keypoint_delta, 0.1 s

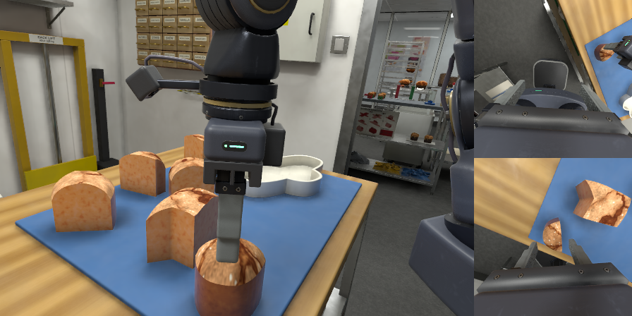R 3 167 269, 0 100 1, 1 -1 100, 63. L 165 -35 81, 0 100 0, -39 0 92, 110. Base. Camera 281, 2 31 95, 100 -7 0

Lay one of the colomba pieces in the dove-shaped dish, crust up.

R501503499500499499499499499 L500500500 B500500500
